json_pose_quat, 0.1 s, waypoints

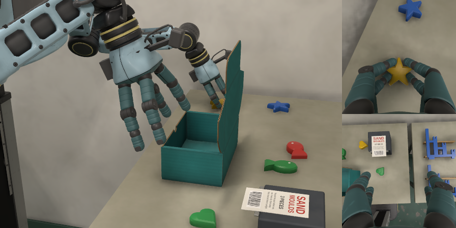R 463 -258 1035, 42 -1 -91, -2 -100 0, 112, tips 19 -66 131, 19 66 131, -19 66 131, -19 -66 131. L 424 468 804, 47 16 -87, 32 -95 0, 13, tips 19 17 129, 19 -12 128, -19 -23 131, -19 22 131. Base. Camera 681 -950 1346, -26 89 -38, 96 28 -1
{"right": {"position": [0.463, -0.258, 1.035], "rotation": [0.002, 0.977, -0.009, 0.214], "gripper": 0.112, "thumb": [0.019, -0.066, 0.131], "index": [0.019, 0.066, 0.131], "middle": [-0.019, 0.066, 0.131], "ring": [-0.019, -0.066, 0.131]}, "left": {"position": [0.424, 0.468, 0.804], "rotation": [0.042, -0.954, -0.156, -0.251], "gripper": 0.013, "thumb": [0.019, 0.017, 0.129], "index": [0.019, -0.012, 0.128], "middle": [-0.019, -0.023, 0.131], "ring": [-0.019, 0.022, 0.131]}, "base": [0.000, 0.000, 0.000]}

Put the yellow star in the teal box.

{"right": {"position": [0.463, -0.257, 1.034]}, "left": {"position": [0.424, 0.469, 0.802], "rotation": [0.041, -0.954, -0.157, -0.251], "gripper": 0.009, "thumb": [0.019, 0.016, 0.129], "index": [0.019, -0.010, 0.127], "middle": [-0.019, -0.010, 0.127], "ring": [-0.019, 0.010, 0.127]}}
